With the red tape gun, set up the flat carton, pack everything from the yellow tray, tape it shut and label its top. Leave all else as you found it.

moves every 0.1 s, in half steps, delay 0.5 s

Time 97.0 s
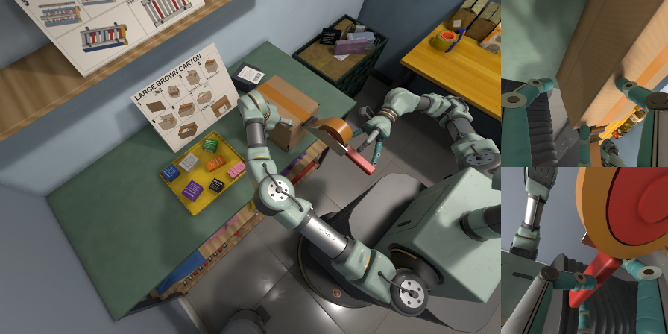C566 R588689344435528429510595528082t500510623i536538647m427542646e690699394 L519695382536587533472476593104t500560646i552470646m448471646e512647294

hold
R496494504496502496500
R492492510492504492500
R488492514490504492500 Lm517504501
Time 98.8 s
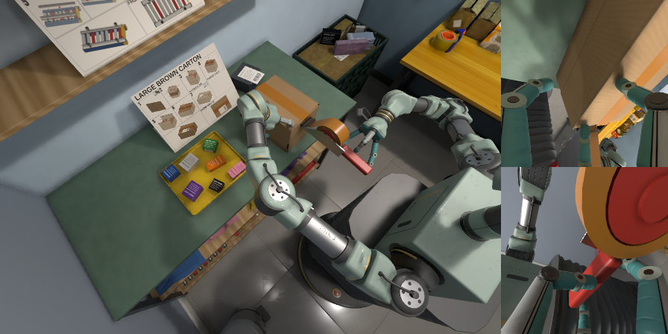C566 R587692346435527429512596526082t500510623i536538647m427542646e691701393 L519695382536587533472477593103t500560647i552470646m449471647e512647294

Lm513499501
Lm513498501
hold
hold
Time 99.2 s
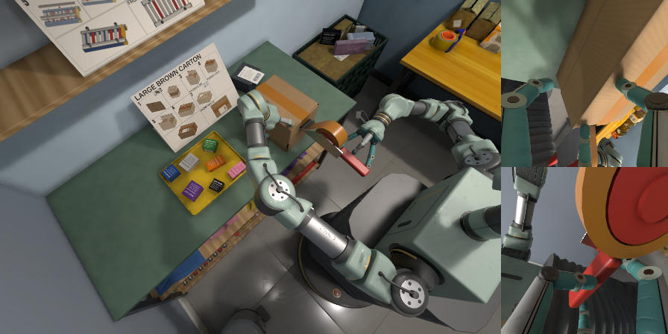C566 R587697346434527430511596526082t500510623i536538647m427542646e692703391 L519695382536587533472477593102t500560647i552470646m449472647e512647294

R500470498492500492500 Lm512497501
R504440496480500480500
R500416498470500470500 Lm512496501
R494406504466500466500 Lt500499500
R482406514466500466500 Lm512496501
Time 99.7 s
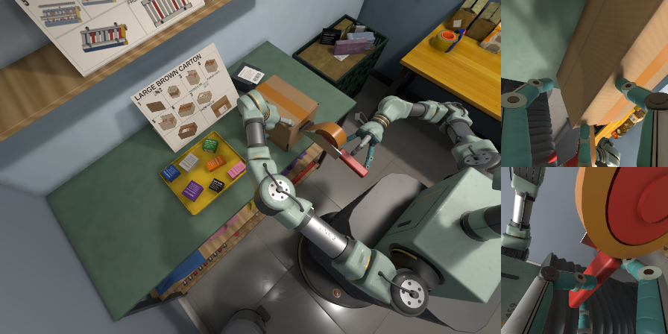C566 R587699346434527430511596526082t500510623i536538647m427542646e692704391 L519695382536587533472477593102t500559646i552470646m449472647e512647294

R474406524464500466500 Lm511496501
R468410530464500466500 Lt500500501
R464414536464500466500 Lm511495501
R460418540464500466500
